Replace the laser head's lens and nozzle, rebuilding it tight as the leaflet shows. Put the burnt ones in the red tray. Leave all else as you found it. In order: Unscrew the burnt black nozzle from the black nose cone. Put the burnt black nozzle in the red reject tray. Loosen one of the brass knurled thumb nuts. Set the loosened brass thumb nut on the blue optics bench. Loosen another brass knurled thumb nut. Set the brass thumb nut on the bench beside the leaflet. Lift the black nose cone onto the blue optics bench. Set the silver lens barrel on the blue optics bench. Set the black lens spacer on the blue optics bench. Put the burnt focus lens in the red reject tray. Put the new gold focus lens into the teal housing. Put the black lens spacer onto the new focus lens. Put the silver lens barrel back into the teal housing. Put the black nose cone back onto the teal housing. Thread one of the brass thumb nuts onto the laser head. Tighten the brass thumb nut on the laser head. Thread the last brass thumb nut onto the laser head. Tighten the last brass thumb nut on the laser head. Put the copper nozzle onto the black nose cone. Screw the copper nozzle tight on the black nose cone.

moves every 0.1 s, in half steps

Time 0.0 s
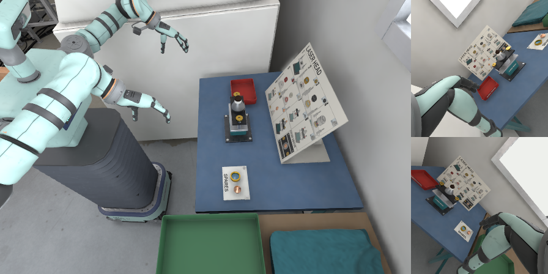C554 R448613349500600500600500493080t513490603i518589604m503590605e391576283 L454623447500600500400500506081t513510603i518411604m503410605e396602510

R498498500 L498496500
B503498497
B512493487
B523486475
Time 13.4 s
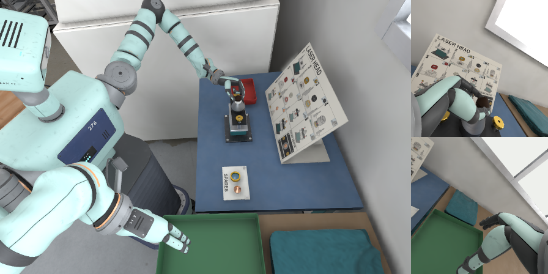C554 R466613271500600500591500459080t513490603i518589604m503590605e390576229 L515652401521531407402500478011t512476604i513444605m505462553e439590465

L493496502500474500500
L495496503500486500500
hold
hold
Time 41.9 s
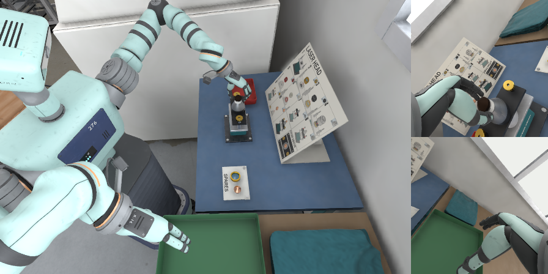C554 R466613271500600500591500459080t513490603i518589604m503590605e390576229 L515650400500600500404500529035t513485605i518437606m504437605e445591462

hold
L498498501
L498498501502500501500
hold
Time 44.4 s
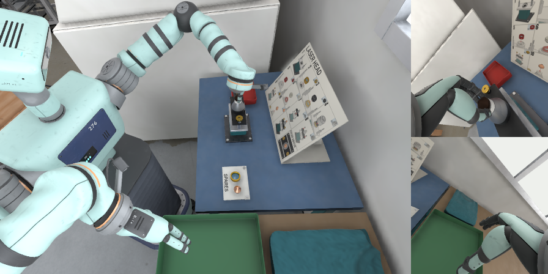C554 R466613271500600500591500459080t513490603i518589604m503590605e390576229 L516650400500600500519500402021t512478604i518444606m503445605e475585431

L496496501502392501500
L496496501500392500500
L496498501500392500500
L496498501500392500500
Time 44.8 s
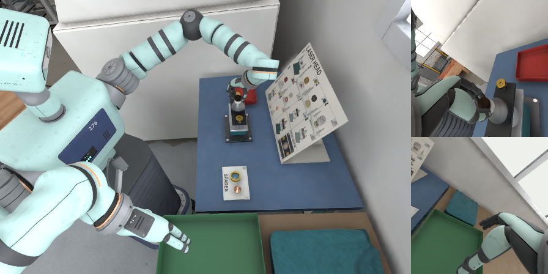C554 R466613271500600500591500459080t513490603i518589604m503590605e390576229 L516650400500600500586500448021t512478604i518444606m503445605e478591429

L496498501500392500500
L496498501500392500500
L496498499501392498500
L496498499501392498500
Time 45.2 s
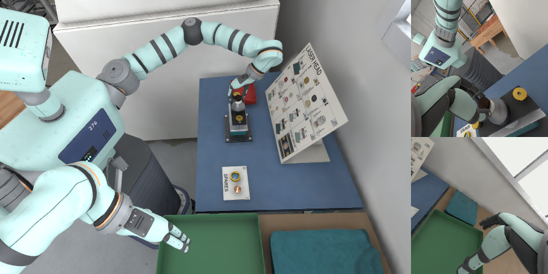C554 R466613271500600500591500459080t513490603i518589604m503590605e390576229 L515650400500600501596500528021t512478604i518444606m503445605e476600438

L496498501501392498500e456516565
L496498501499390498500t504483495
L496498499499390498500
L498498499499390498500
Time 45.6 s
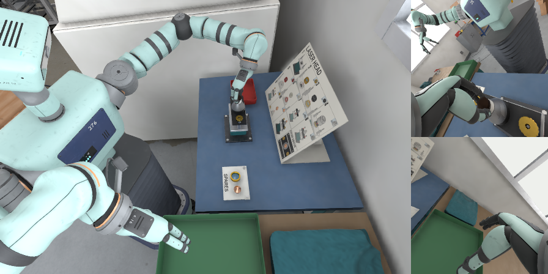C554 R466613271500600500591500459080t513490603i518589604m503590605e390576229 L515650400499600501544499590021t512478604i518444606m503445605e464601452

L498498499499390498500
L496498499499392498500
L496496499499416498500
L496496499497460497500
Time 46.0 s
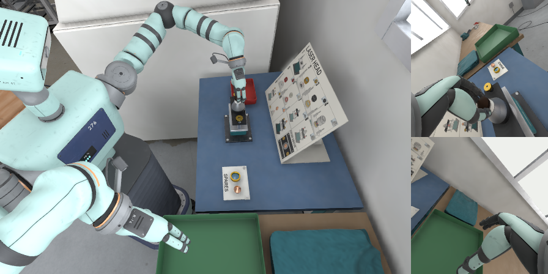C554 R466613271500600500591500459080t513490603i518589604m503590605e390576229 L515650400498600501469499595021t513478604i518444606m503445605e450593460

hold
Lt502487497i499510497m501504499
Lt502489497i500508497m501503499
L496492499
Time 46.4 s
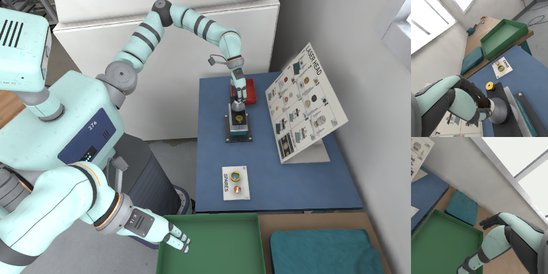C554 R466613271500600500591500459080t513490603i518589604m503590605e390576229 L515650400499600499465500594021t513478604i518443606m504445605e449592461

L496486499t501489497
L498474501502508499500
L498462506502520499500
L503468519500542500500
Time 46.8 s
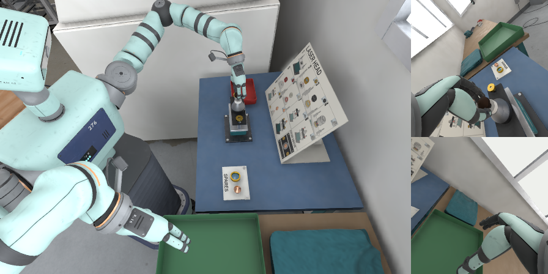C554 R466613271500600500591500459080t513490603i518589604m503590605e390576229 L515645401500600500472500596022t513478604i518444605m504444605e449592461

L508488541500570500500
L511512559500590500500t502487497i499509498
L515530570500600500500t502485496i499510497m500504498e573542457
L517538577502606501500t502484495i499511497
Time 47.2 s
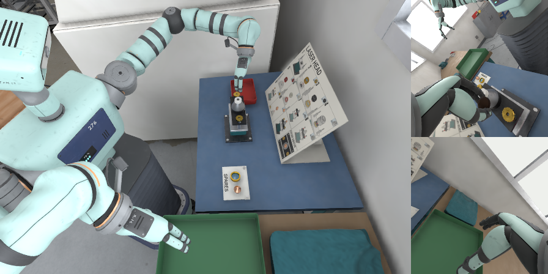C554 R466613271500600500591500459080t513490603i518589604m503590605e390576229 L518648413500600499534500594021t513478604i518443605m504444605e460599456

L515538576504608501500
L513546570504606501500
L510560563502604501500i499512497
L510574558502602501500
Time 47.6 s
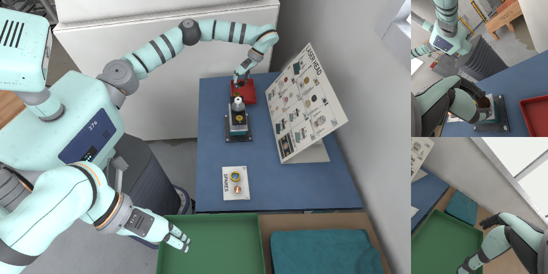C554 R466613271500600500591500459080t513490603i518589604m503590605e390576229 L522659429500600498591501541021t513477604i518443605m504444605e473604442

L511584554504598499500
L510586550504592499500
L507580545502584499500
L503564536502568499500
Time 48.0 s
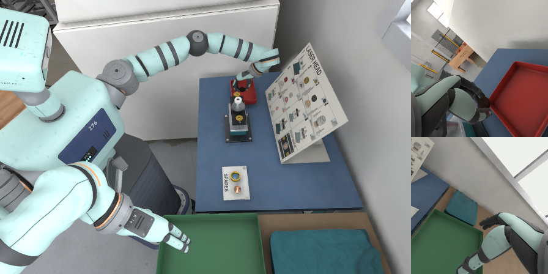C554 R466613271500600500591500459080t513490603i518589604m503590605e390576229 L525678440499600499597501474021t513477604i518443606m504444605e478611435

L502542523502548499500
L500524515502530499500
L498512508502518499500
L499506504501510498500t500488497i499511497m500504499
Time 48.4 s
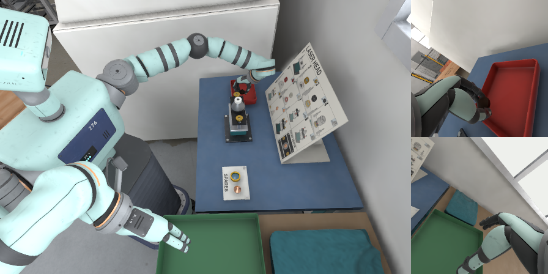C554 R466613271500600500591500459080t513490603i518589604m503590605e390576229 L525685444499600500587501450021t513477604i518443606m504444605e478613436

L498502501t500490497i499509497m500503499
hold
hold
hold
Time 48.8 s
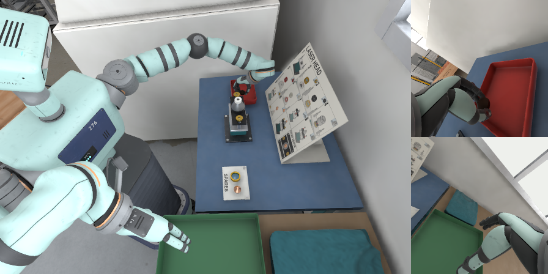C554 R466613271500600500591500459080t513490603i518589604m503590605e390576229 L525686444499600500586500449022t512478604i517444605m503444605e478613436

hold
hold
L497496497
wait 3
L498502499
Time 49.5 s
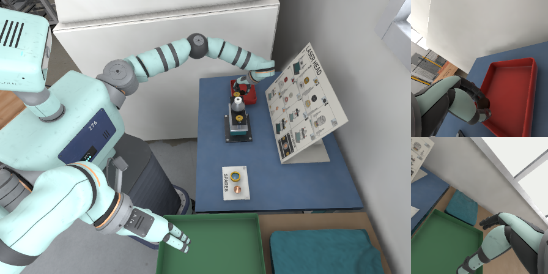C554 R466613271500600500591500459080t513490603i518589604m503590605e390576229 L525686444499600500586500449022t512478604i517444605m503444605e478613436

L498512499
L496520499
L496524499501500498500
L496526499
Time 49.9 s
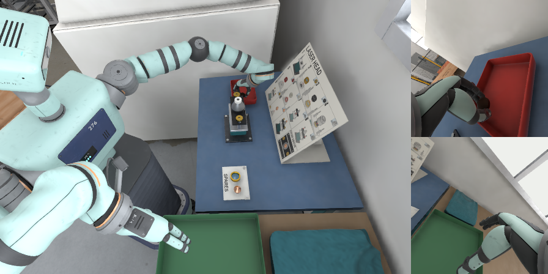C554 R466613271500600500591500459080t513490603i518589604m503590605e390576229 L525691444499600500586500449022t512478604i517444605m503444605e479617435

L499522498
L498516499
L496510499
L496502499
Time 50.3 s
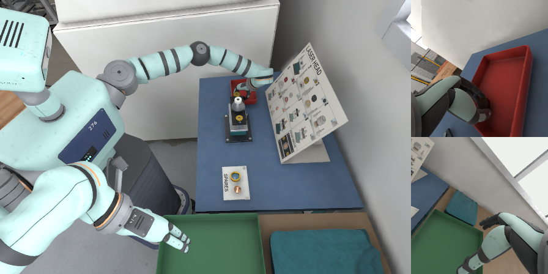C554 R466613271500600500591500459080t513490603i518589604m503590605e390576229 L525696444500600500586500449022t512478604i517444605m503444605e479620433

L498500499
hold
L496496499
hold
hold
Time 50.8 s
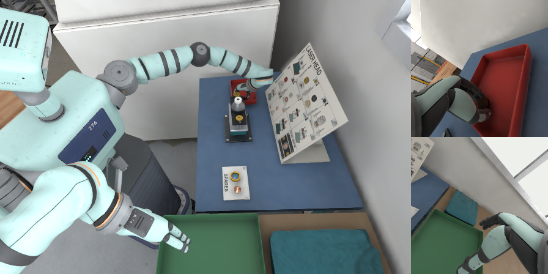C554 R466613271500600500591500459080t513490603i518589604m503590605e390576229 L526696444500600500586500449022t512478604i518444605m503444605e479621433

Lt501494499i500504499m500501500
Lt500499500i500501500m500501500
L496496499500498500500t500501500i500499500m500499500
Lt500502500i500498500m500498500
L496494499t500502500i500498500m500497500
L496490499t500503500i500497500m500497500
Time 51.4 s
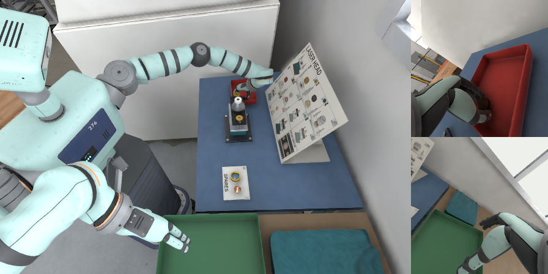C554 R466613271500600500591500459080t513490603i518589604m503590605e390576229 L525696444500600500586500450026t512481604i518442605m503442605e479621433

L496476499t500508500i500492500m500491500
L497458497500504500500t501512500i500487500m500486500
L497436495500526500500
L494422492500552500500
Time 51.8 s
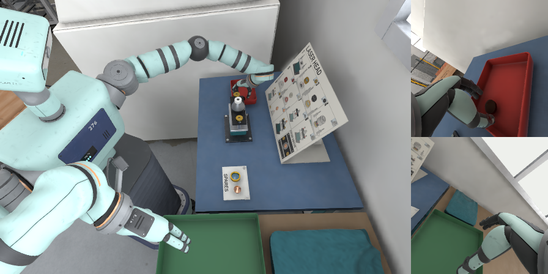C554 R466613271500600500591500459080t513490603i518589604m503590605e390576229 L526688444500600500582500442049t512491604i518430605m503430605e478613436

L490420483500578500500t500503500
L488422476500594500500
L489426472499600502500
L487428470499600502500
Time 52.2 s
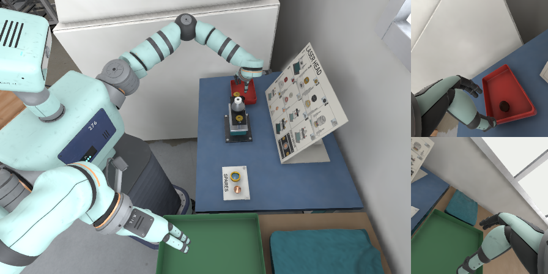C554 R466613271500600500591500459080t513490603i518589604m503590605e390576229 L524671439500600500528500404054t512494604i518428605m503428605e469598447

L487432470500600500500
L487436470500600500500
L486446467499600502500
L484458465499600502500
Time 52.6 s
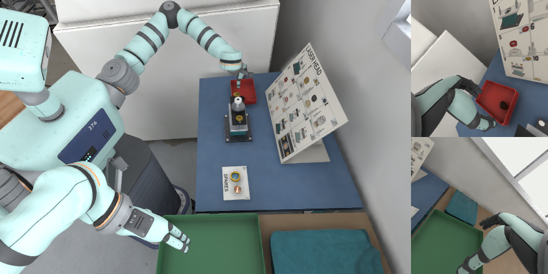C554 R466613271500600500591500459080t513490603i518589604m503590605e390576229 L522659433500600500461500408054t512494604i518428605m503428605e455592457

L483472462500600500500
L484484459498600499500
L483492456498602501500
L482494458498598501500
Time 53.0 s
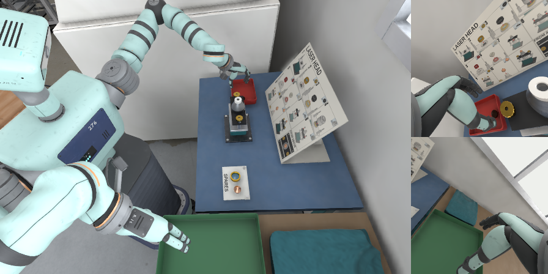C554 R466613271500600500591500459080t513490603i518589604m503590605e390576229 L518654424500600501404500471054t512494604i518428605m503427605e441590464

L484494465498584501500
L489496472498568501500
L493498480496548501500e492510506
L495498488496528501500e499508502
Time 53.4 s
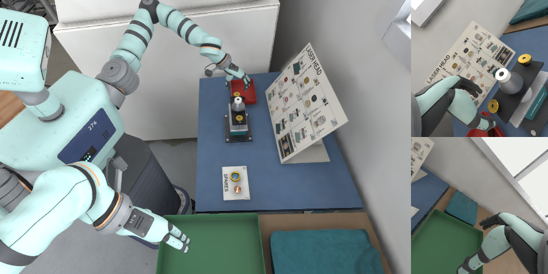C554 R466613271500600500591500459080t513490603i518589604m503590605e390576229 L516654417500600501403500523054t512494604i518428605m503427605e436591467

L498498493498512499500
L497500497500504500500
L496498499
hold
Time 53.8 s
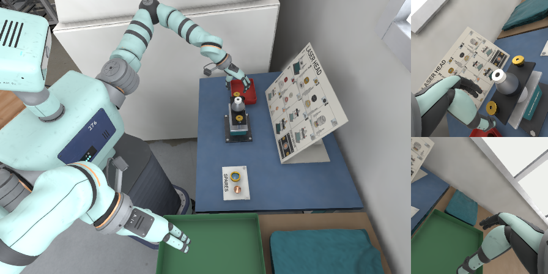C554 R466613271500600500591500459080t513490603i518589604m503590605e390576229 L516654416500600501404500529054t512494604i518428605m503427605e436591467

hold
L496502499t500496500i500503500m500503500
L496510499t500494500i500505500m500505500
L496516499i500505500
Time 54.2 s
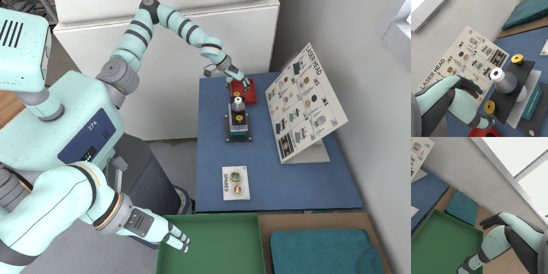C554 R466613271500600500591500459080t513490603i518589604m503590605e390576229 L515656416500600500404500529047t512490604i518431605m503431605e436591466

L496518499t500495500i500505500m500505500
L497518497t500496500i500505500m500505500
L497516497t500496500i500505500m500505500
L498512499t500496500i500505500m500505500
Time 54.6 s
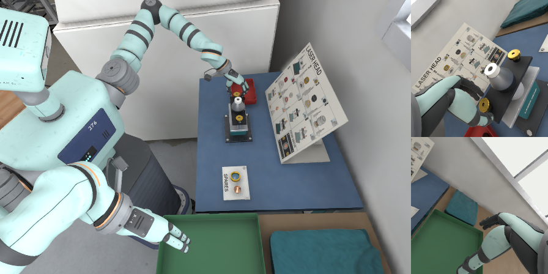C554 R466613271500600500591500459080t513490603i518589604m503590605e390576229 L515661416500600500404500529036t513486604i518437605m503437605e438591466

L498506499t500496500i500505500m500505500
L498500499500498500500t500496500i500505500m500505500
Lt500496500i500505500m500505500
Lt500496500i500505500m500505500
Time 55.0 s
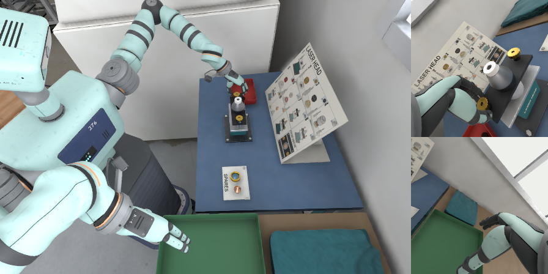C554 R466613271500600500591500459080t513490603i518589604m503590605e390576229 L515662416500600500404500528026t513481604i518443606m503443605e439591466

Lt500496500i500501500m500505500
L496496499500498500500t500496500m500499500
Li500504499m500501499
L496498501500498500500t501489497i500510497m500504498
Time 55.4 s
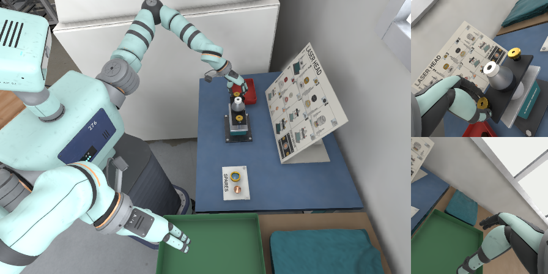C554 R466613271500600500591500459080t513490603i518589604m503590605e390576229 L515662416500600500404500527023t513479605i518443606m503443605e439591466

Lt502483495i499515496m501508498
L496496499t502481493i499516495m501509497
L496496499500496500500t502480493i499516495
L496496499500488500500
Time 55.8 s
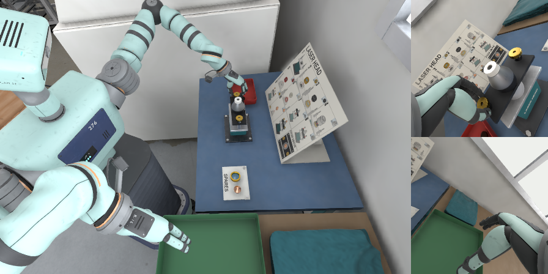C554 R466613271500600500591500459080t513490603i518589604m503590605e390576229 L515662416500600500403500525020t513477604i518444605m504444605e439591466

L496496499500480500500
L496496499500472500500
L496496499500466500500
L496496499500460500500
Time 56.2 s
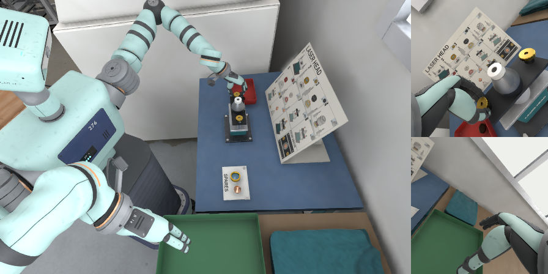C554 R466613271500600500591500459080t513490603i518589604m503590605e390576229 L516662416500600500400500502020t512477604i518445605m504444605e440591465

L496496499500454500500
L496496499500446500500
L496496499502436501500
L496496499502418501500
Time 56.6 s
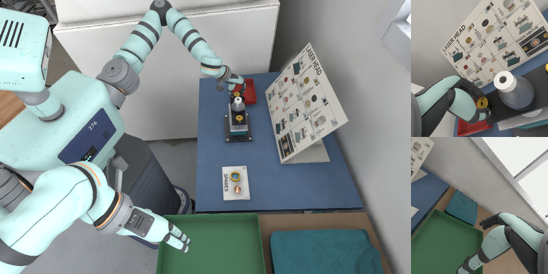C554 R466613271500600500591500459080t513490603i518589604m503590605e390576229 L516662416499600500409499459020t513477604i519444605m504444605e447591462

L496496499502400501500e577502452
L496496499502390501500
L496496499502390501500
L496496499502390501500
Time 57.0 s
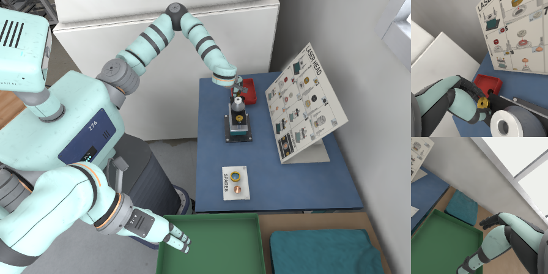C554 R466613271500600500591500459080t513490603i518589604m503590605e390576229 L516662416500600499467499406020t513477604i519445605m504444605e462592451

L496496501502390501500
L494496500502390501500
L494496498502390501500
L494496498500390500500
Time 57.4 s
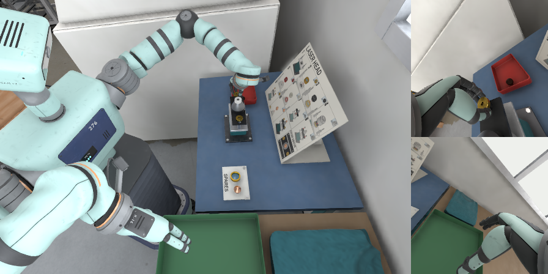C554 R466613271500600500591500459080t513490603i518589604m503590605e390576229 L516662417500600500549500413020t514478604i519445605m504445605e472595441

L494496498500392500500
L494496498500392500500
L495496497500392500500
L495496497500392500500
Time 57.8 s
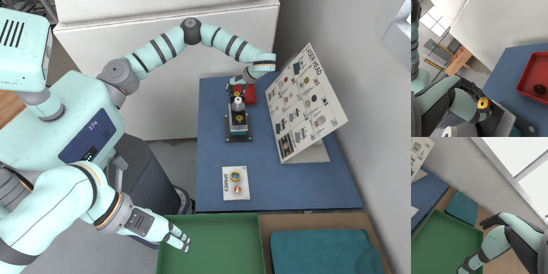C554 R466613272500600500591500459080t513490603i518589604m503590605e390576229 L516662417500600500597500477020t514478604i519445605m504445605e475600439

L494496498500392500500
L496496499500392500500
L496496499501390498500e467518545
L496496499501390498500
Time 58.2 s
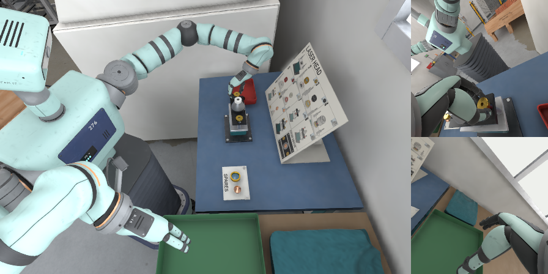C554 R466613271500600500591500459080t513490603i518589604m503590605e390576229 L515662417500600501583500556020t513479604i518446605m504445605e470606447

L496496499499390498500t503478493m500506498
L496496499499390498500
L497496497498398499500
L499496498498436499500
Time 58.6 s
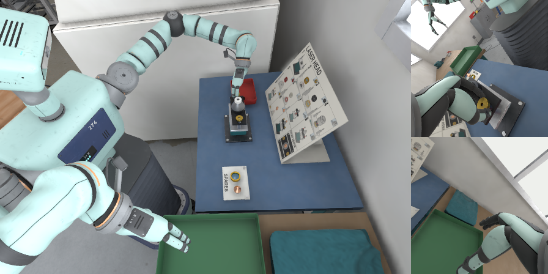C554 R466613271500600500591500459080t513490603i518589604m503590605e390576229 L515662416499600501521500598020t513479604i518446605m504445605e457602458

hold
hold
hold
L496496499t502483495i499511496m500505498
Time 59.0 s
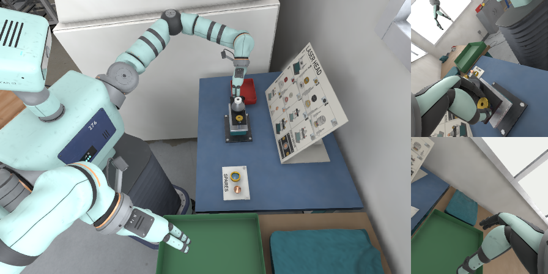C554 R466613271500600500591500459080t513490603i518589604m503590605e390576229 L515662416499600500517500599021t513479604i518446605m504445605e455600459

L496496499501502498500t500494499i500504499m500502500
L496496499501506498500t500501500i500499500m500499500
L496496499500514500500t500501500i500499500m500498500
L498496499500540500500t500501500i500498500m500498500
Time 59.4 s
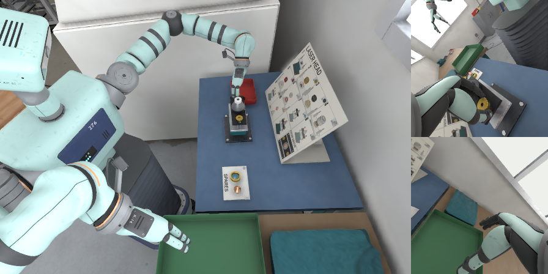C554 R466613271500600500591500459080t513490603i518589604m503590605e390576229 L515662416500600500526500596025t513481604i518444605m503443605e456601459

L498498499500570500500t500502500i500498500m500498500
L498498499500590500500t500505500i500494500m500495500
L499496498500602500500i500494500m500495500
L497496495502606501500t500502500m500496500e560500437
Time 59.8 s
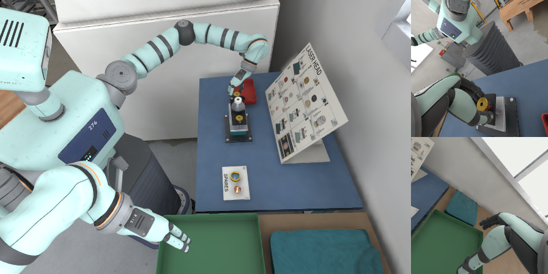C554 R466613271500600500591500459080t513490603i518589604m503590605e390576229 L515662417500600499582501557034t513485605i518438605m503439605e467607451

L497496495502606499500i499498500m500498500
L497494497502608499500
L496494499502608501500
L498494499502608501500
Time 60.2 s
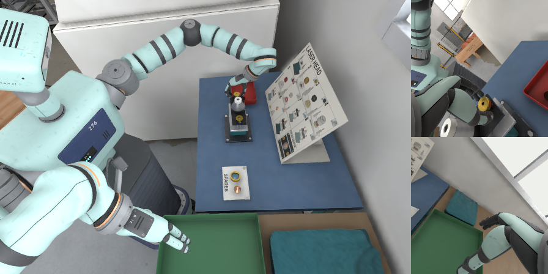C554 R466613271500600500591500459080t513490603i518589604m503590605e390576229 L515662416500600500598500480035t513485605i518437605m503437605e474602441

L498496499502608501500
L496496499500608500500
L496496499500608500500
L496496499500608500500
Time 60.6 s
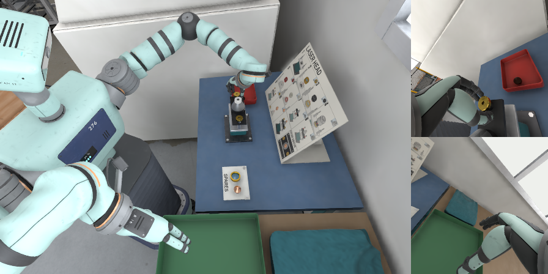C554 R466613271500600500591500459080t513490603i518589604m503590605e390576229 L515662416500600500552500414035t513485605i517437605m503437605e474596439

L498496499500606500500
L498496499501604498500
L498496499501606498500
L498496499500606500500
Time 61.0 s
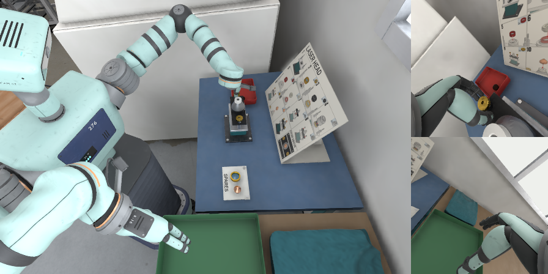C554 R466613271500600500591500459080t513490603i518589604m503590605e390576229 L515662416500600500473500404035t513485605i517437605m503437605e467592447

L496496501500604500500
L496496501498604499500
L498496499498604499500
L498498501498606499500
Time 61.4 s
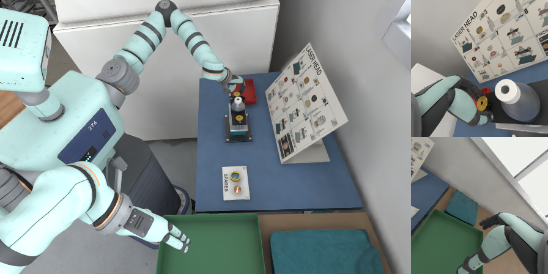C554 R466613271500600500591500459080t513490603i518589604m503590605e390576229 L515662416499600501412500453035t513485605i517437605m503437605e453592459

L498498501498606501500
L498496501498604501500
L499496502496598499500
L501494502496560499500
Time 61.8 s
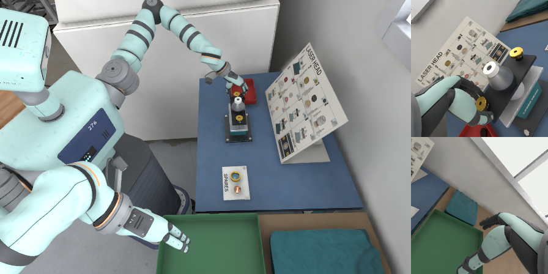C554 R466613271500600500591500459080t513490603i518589604m503590605e390576229 L515662416500600501403499526035t513485605i517437605m503437605e439591465

L501494502496518499500
hold
hold
Lt499497500i500503500m500503500
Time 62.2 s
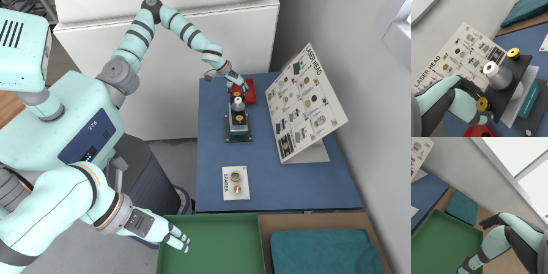C554 R466613271500600500591500459080t513490603i518589604m503590605e390576229 L515662416500600500404500529035t513485605i517437605m503437605e438591466

L498496501500498500500t499494500i500506500m500505500
Lm500505500
L498496499500498500500t500495500i500506500m500505500
Lt500496500i500501500m500505500
